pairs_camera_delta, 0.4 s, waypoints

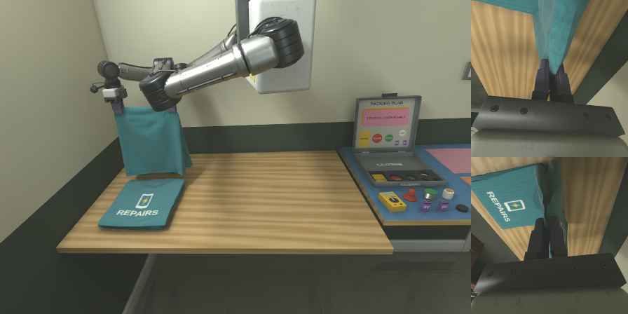R -512 -204 1207, 6 89 46, 7 -46 88, 7. L -277 -209 1186, 6 89 45, 7 -46 89, 6. Base. Camera 1497, -6 -89 -46

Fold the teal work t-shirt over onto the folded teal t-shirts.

R: position x=+2 y=+9 z=+17 rotation rx=-0.1 ry=+0.2 rz=+0.2 grip=-3 | L: position x=+2 y=+9 z=+16 rotation rx=+0.1 ry=+0.1 rz=+0.2 grip=-2 | base forward=+0 left=+0 turn_left=+0.0
